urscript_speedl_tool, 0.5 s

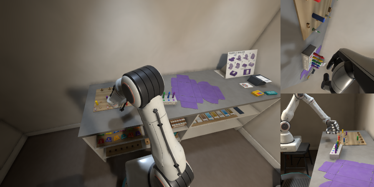R 94 564 559, 97 22 -9, 10 -2 100, 6, tips 25 47 155, 25 87 157, 9 61 105, -14 57 94, -30 56 84. Base. Camera 1519, 0 69 72, 100 0 0

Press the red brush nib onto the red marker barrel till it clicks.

speedl(in_tool([-0.001, 0.000, 0.000, 0.00, 0.00, 0.00]), a=5)
rq_move(244)
set_thumb([0.000, 0.000, 0.000])
set_index([0.000, 0.000, 0.000])
set_middle([0.000, 0.000, 0.000])
set_ring([0.000, 0.000, 0.000])
set_little([0.000, 0.000, 0.000])
set_base([-0.051, 0.216, -0.002])
